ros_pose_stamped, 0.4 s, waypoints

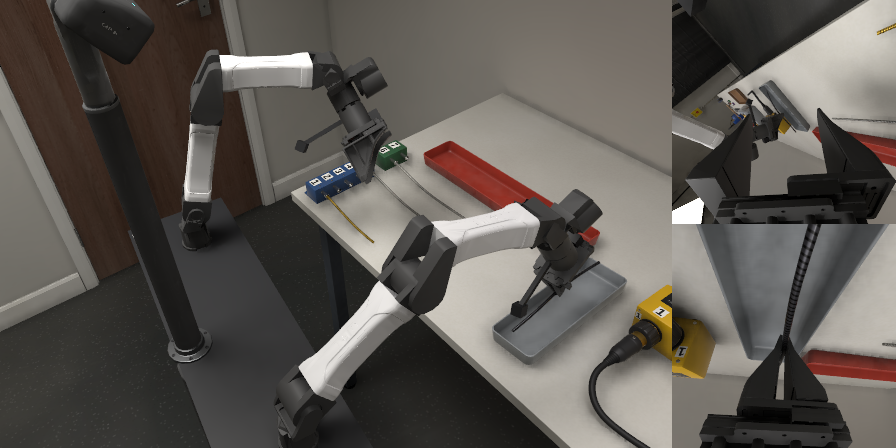R 638 -269 60, 51 12 -85, -23 97 0, 4. L 407 89 213, 10 -73 -67, 43 64 -64, 75. Camera -73 -933 1036, 28 71 -64, 89 -44 -10
right_pose: {position: {x: 0.6379, y: -0.2693, z: 0.0602}, orientation: {x: -0.113, y: 0.956, z: 0.033, w: 0.270}}
right_gripper: {position: 0.0043}
left_pose: {position: {x: 0.4068, y: 0.0892, z: 0.2131}, orientation: {x: 0.181, y: 0.896, z: -0.383, w: 0.135}}
left_gripper: {position: 0.0750}

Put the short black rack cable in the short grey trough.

right_pose: {position: {x: 0.6392, y: -0.2729, z: 0.0262}, orientation: {x: -0.117, y: 0.960, z: 0.029, w: 0.251}}
right_gripper: {position: 0.0000}
left_pose: {position: {x: 0.4067, y: 0.0892, z: 0.2129}, orientation: {x: 0.181, y: 0.896, z: -0.383, w: 0.135}}
left_gripper: {position: 0.0749}
